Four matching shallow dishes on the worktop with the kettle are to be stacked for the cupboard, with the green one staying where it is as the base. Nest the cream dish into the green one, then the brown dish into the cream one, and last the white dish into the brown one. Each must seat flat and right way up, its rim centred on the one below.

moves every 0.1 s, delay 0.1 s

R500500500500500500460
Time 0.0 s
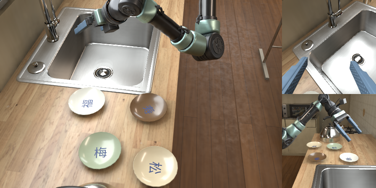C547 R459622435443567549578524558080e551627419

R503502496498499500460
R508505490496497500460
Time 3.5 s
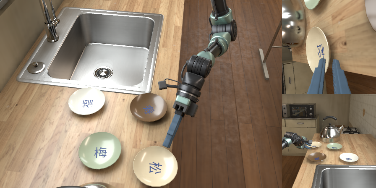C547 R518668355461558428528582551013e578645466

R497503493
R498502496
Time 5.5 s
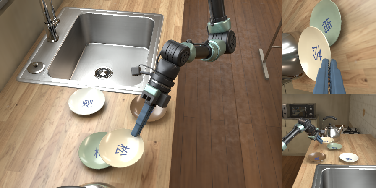C547 R493658360456572447545569556002e571641442

R474504508504507498500
R483505505503504499500
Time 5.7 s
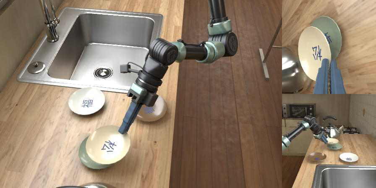C547 R485658362455576453552565556002e568638435

R492503503501502499500
R497500501500501500500
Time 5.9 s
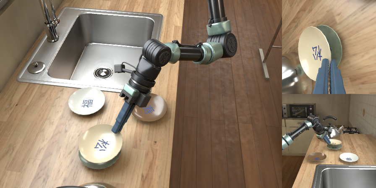C547 R481660363455578457554563556002e567636433

R500499500
hold
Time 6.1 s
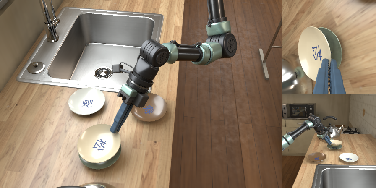C547 R480660363455578457555562556002e566636432

R500501500
R500506501
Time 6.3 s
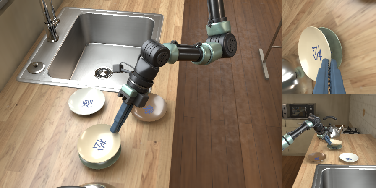C547 R480660363454578457555562556002e566636432

R500511501499500501500
R500512500e502504507
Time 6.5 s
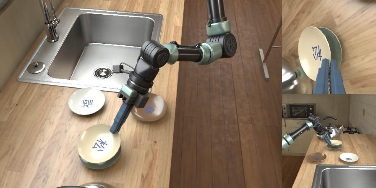C547 R480661363454578457555562556002e566637433

R500510500
R501508500
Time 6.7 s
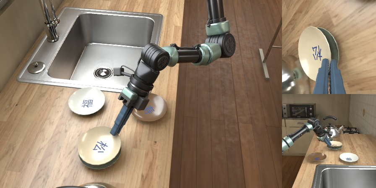C547 R480664364454577457554563555002e567638435

R500507500500500500518
R500504500
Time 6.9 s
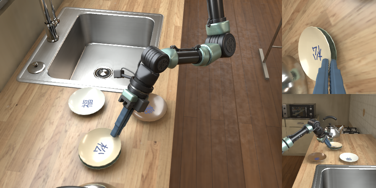C547 R480665363454577457554563555002e567638435

hold
hold
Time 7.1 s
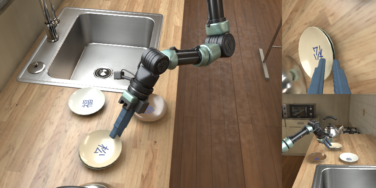C547 R480666363454577457554563555020e566639436

hold
hold
R503496502
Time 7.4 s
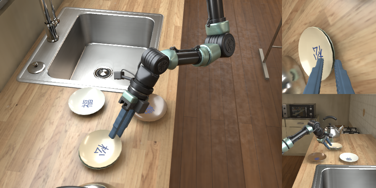C547 R480666363454577457554563555020e566639436

R504492504500499500500
R501492502500497500500
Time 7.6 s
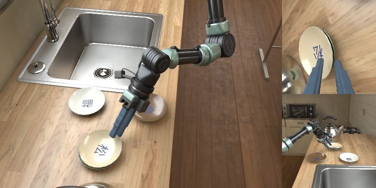C547 R481665364454577456554563555020e567639436

R497494498500497500500
R495499496500498500500
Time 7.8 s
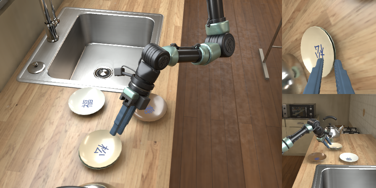C547 R481664364455577455553563557020e567639436

R496504496
R498504497
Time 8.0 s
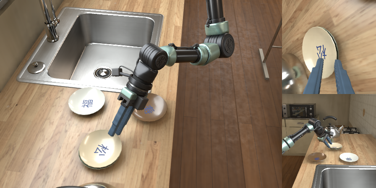C547 R480664363456577455552563557020e566638435

R499502498
R499501499
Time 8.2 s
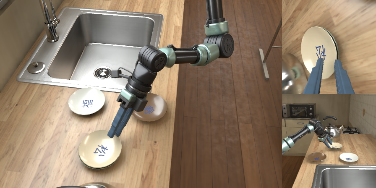C547 R480665363456577455552563557020e565638435

hold
hold
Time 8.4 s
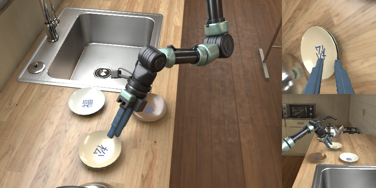C547 R479665363456577455552563557020e565638435

R506495505500501501500
R513490512499502501500e510505513
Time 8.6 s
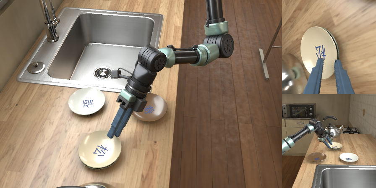C547 R480665363455577455552563557020e565638435

R523487520498504502500e515509525
R530487527498506502493
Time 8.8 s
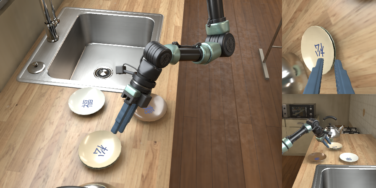C547 R483662366454576455553565555020e567640438

R531489528498507503500
R529493526498507503500e522505536
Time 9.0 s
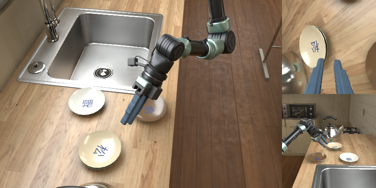C547 R490659372450574456554567551013e571643446

R530495525497507503500e545490525
R535499529497509503500e564476527
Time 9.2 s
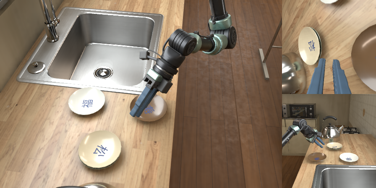C547 R496657378446572456554570547013e575644454

R540502535497510504500e563469538
R541504537497510504500e557463546
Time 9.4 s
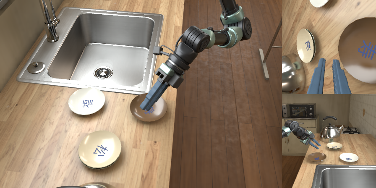C547 R505657384441569458556572541013e588640460

R540506536497510504500e557449542
R537509534498510504500e555435530
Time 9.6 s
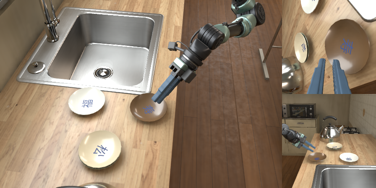C547 R513658392436566461556575535013e600632471

R534511529498508504500e544434519
R526510520498505503500e525454513
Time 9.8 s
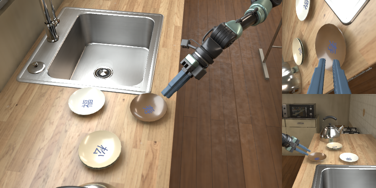C547 R521660400431563464556577530013e612618478

R516508512499503502500e510478509
R507504505e503492504
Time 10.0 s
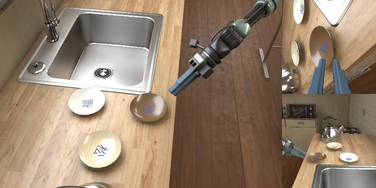C547 R526662403429561465555579527013e618607481

R502501501500501500500e500498500
Re500500499
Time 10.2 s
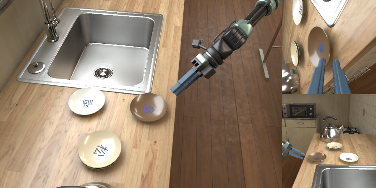C547 R527662404428561466555579526013e619605483

hold
R498502499
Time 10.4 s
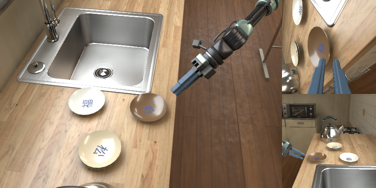C547 R527663404428561466555579526013e619605482

R493506497
R489510495
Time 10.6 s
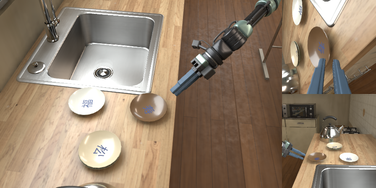C547 R526663404428561466555579526013e619606482

R487512494
R486511494
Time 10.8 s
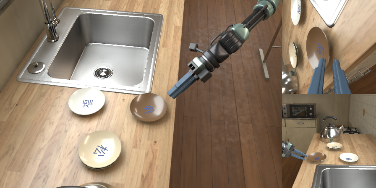C547 R524666402428561466555579526013e618608480

R489509494
R491506496
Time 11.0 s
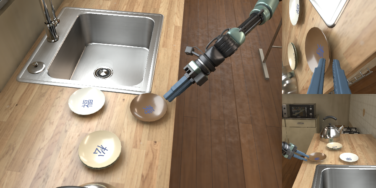C547 R521668401428561466555579526013e616612478

R493505497
R494504497
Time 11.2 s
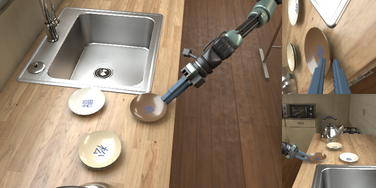C547 R519669400428561466555579526013e615614476

hold
hold
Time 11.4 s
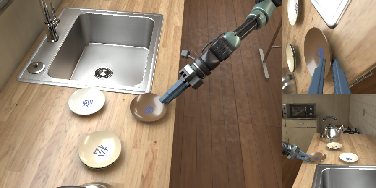C547 R518670399428561466555579526013e614616475

R500500500500500500487
hold
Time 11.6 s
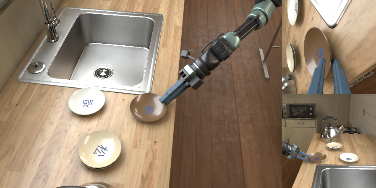C547 R518670399428561466555579526013e614616475

hold
hold
